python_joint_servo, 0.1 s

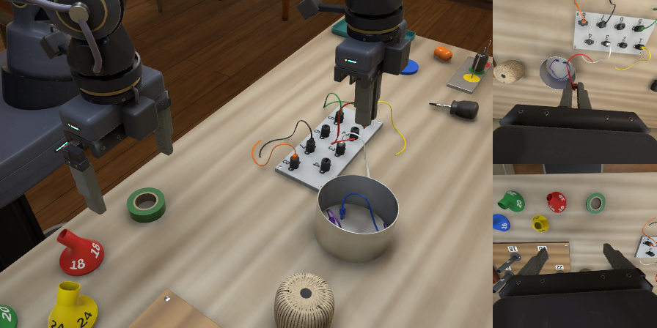R joints -35 36 -7 92 -15 62 38, 445 -17 190, 0 0 -100, 0 100 0, 110. L joints -1 48 -1 56 -20 71 0, 640 251 186, 11 -1 -99, 7 100 0, 9. Torso joints 492. Camera 786 -284 578, -40 61 -68, 84 54 -1
right.servo_j([-0.614, 0.633, -0.120, 1.613, -0.264, 1.089, 0.656])
right.gripper.move(0.110)
left.servo_j([-0.015, 0.831, -0.021, 0.977, -0.346, 1.237, 0.006])
left.gripper.move(0.009)
torso.move(0.492)

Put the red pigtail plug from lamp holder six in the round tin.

left.servo_j([-0.081, 0.972, -0.018, 0.764, -0.344, 1.310, 0.047])
left.gripper.move(0.000)
